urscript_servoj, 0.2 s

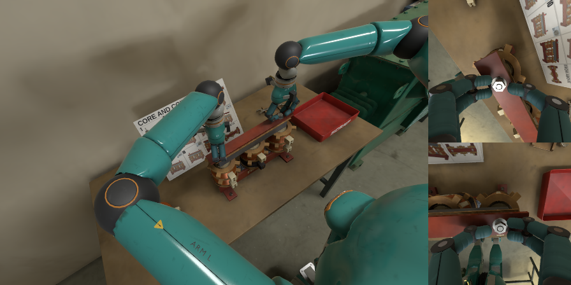R joints 108 56 -79 94 100 -89 151, 511 -139 227, 1 -2 -100, 1 -100 2, 22, tips 0 -21 129, 12 19 131, -12 19 130. L joints 113 53 -86 91 104 -85 -150, 514 123 225, -1 2 -100, 86 -50 -2, 23, tips 0 21 129, 12 -19 131, -12 -19 131. Torso joints 451. Base. Camera 153 271 755, 60 -22 -77, -52 -84 -16
servoj([1.8858, 0.9761, -1.3795, 1.6405, 1.7410, -1.5494, 2.6290]) # right
rq_move(210) # right
set_thumb([0.000, -0.021, 0.129]) # right
set_index([0.012, 0.019, 0.131]) # right
set_middle([-0.012, 0.019, 0.130]) # right
servoj([1.9748, 0.9315, -1.5055, 1.5870, 1.8229, -1.4870, -2.6176]) # left
rq_move(209) # left
set_thumb([0.000, 0.021, 0.129]) # left
set_index([0.012, -0.019, 0.131]) # left
set_middle([-0.012, -0.019, 0.131]) # left
set_torso([0.451])
set_base([0.000, 0.000, 0.0000])

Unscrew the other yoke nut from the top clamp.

servoj([1.8846, 0.9758, -1.3781, 1.6402, 1.7400, -1.5500, 2.6116]) # right
rq_move(229) # right
set_thumb([0.000, -0.016, 0.129]) # right
set_index([0.012, 0.014, 0.131]) # right
set_middle([-0.012, 0.015, 0.130]) # right
servoj([1.9764, 0.9316, -1.5055, 1.5854, 1.8250, -1.4884, -2.6015]) # left
rq_move(229) # left
set_thumb([0.000, 0.016, 0.130]) # left
set_index([0.012, -0.014, 0.131]) # left
set_middle([-0.012, -0.014, 0.131]) # left
